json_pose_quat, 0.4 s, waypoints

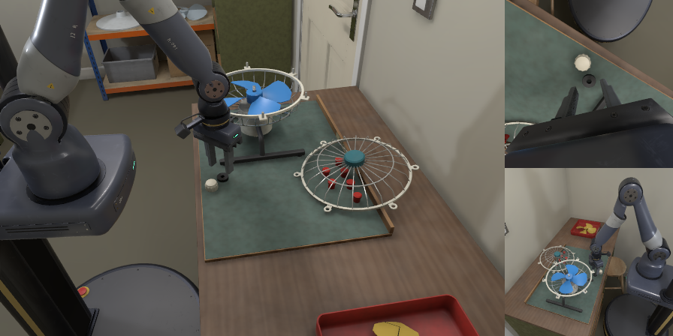R 386 97 878, 0 0 -100, -80 61 0, 44. Base. Camera 474 -633 1465, -1 77 -64, 100 -2 -4
{"arm": {"position": [0.386, 0.097, 0.878], "rotation": [0.001, 0.444, -0.896, -0.002], "gripper": 0.044}, "base": [0.000, 0.000, 0.000]}

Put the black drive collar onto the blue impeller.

{"arm": {"position": [0.387, 0.098, 0.843]}}
